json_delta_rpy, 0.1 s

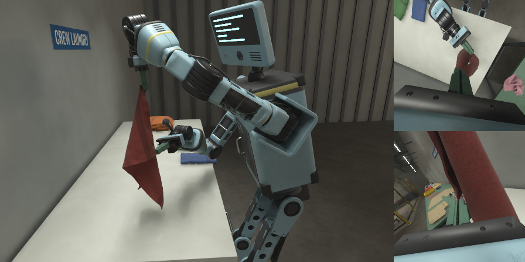R 466 148 1108, 49 87 -7, 83 -49 -25, 2. L 497 139 1361, -4 -21 -98, -10 97 -21, 3. Base. Camera 356 1134 1489, -4 -95 -29, -100 5 -2

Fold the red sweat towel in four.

{"right": {"position": {"x": -2.8, "y": -4.6, "z": 0.1}, "rotation": {"roll": -0.1, "pitch": -0.1, "yaw": 0.3}, "grip": 0.00}, "left": {"position": {"x": 0.6, "y": 0.1, "z": -0.2}, "rotation": {"roll": -1.3, "pitch": 1.2, "yaw": 1.7}, "grip": 0.00}}
